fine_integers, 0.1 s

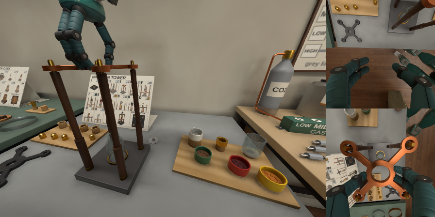R 502 -128 1075, -2 0 -100, -57 82 1, 58, tips 0 -39 145, 12 36 146, -12 36 146. L 499 99 1062, 1 1 -100, -81 -59 -1, 51, tips 0 35 146, 12 -34 147, -12 -33 147. Base. Head -41 23. Camera 178 -60 1075, 70 -60 -39, -65 -76 0
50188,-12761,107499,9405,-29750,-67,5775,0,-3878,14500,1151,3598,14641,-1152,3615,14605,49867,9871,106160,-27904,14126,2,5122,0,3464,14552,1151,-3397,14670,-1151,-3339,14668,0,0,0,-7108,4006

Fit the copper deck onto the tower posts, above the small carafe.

50115,-12698,106799,9464,-29752,-22,4289,0,-1326,13910,1152,1530,14239,-1151,1664,14209,49860,9872,106158,-27904,14126,3,5181,0,3474,14556,1151,-3344,14671,-1151,-3355,14669,15,10,-1,-7104,4006
